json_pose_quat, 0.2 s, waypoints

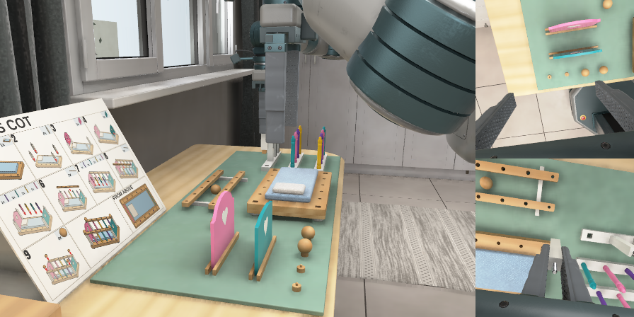R 577 -211 155, 0 0 -100, 0 -100 0, 17. L 439 353 264, 0 0 -100, 0 -100 0, 128. Base. Camera 343 985 374, 25 -94 -24, -97 -25 0
{"right": {"position": [0.577, -0.211, 0.155], "rotation": [0.002, 1.000, 0.000, 0.000], "gripper": 0.017}, "left": {"position": [0.439, 0.353, 0.264], "rotation": [0.000, 1.000, 0.000, -0.001], "gripper": 0.128}, "base": [0.000, 0.000, 0.000]}

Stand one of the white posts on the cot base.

{"right": {"position": [0.567, -0.127, 0.162], "rotation": [0.000, 1.000, 0.000, -0.001], "gripper": 0.000}, "left": {"rotation": [0.000, 1.000, 0.000, 0.000]}, "base": [0.000, 0.001, 0.000]}
